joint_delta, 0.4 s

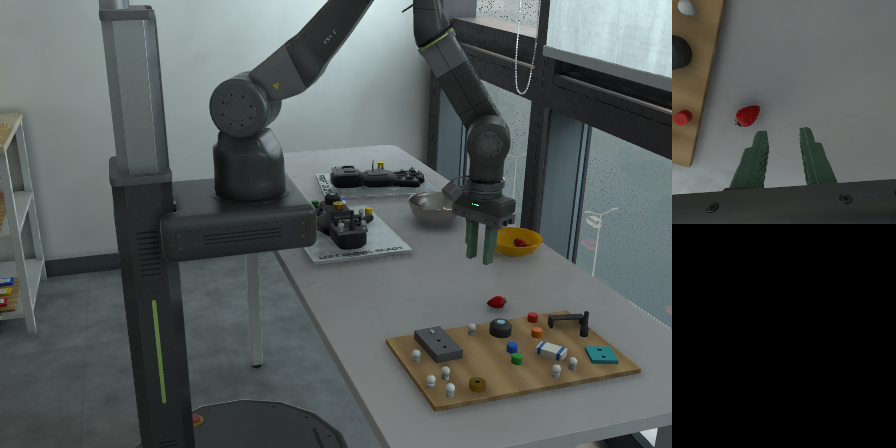R joints 27 54 93 1 33 -53, 449 -273 96, 0 1 -100, -42 91 1, 28. Torso joints 525. Base. Camera -165 -1411 637, 26 90 -35, 96 -28 0

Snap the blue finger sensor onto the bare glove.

R627559379489559341500 B500500500
